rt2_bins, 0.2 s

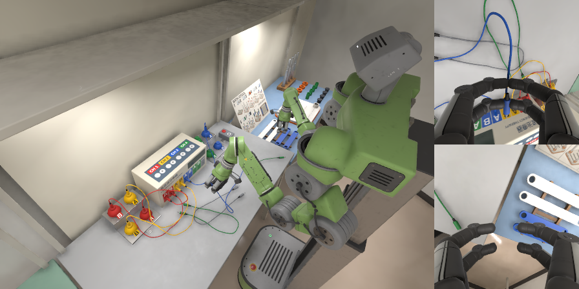R 362 -449 101, 0 0 -100, 42 -91 0, 33, tips 19 -24 130, 18 24 130, -18 24 130, -18 -25 131. L 423 196 142, 21 33 -92, 4 94 35, 0, tips 19 8 130, 18 -4 131, -18 -9 129, -18 11 129. Base. Camera 81 693 977, 41 -61 -68, -82 -58 3

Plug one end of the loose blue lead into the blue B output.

0 128 128 128 128 128 128 189 128 128 128 128 128 128 128 128 128 128 128 128 149 115 92 145 146 143 255 128 128 128 128 128 128 128 128 128 128 128 128 128 128 128
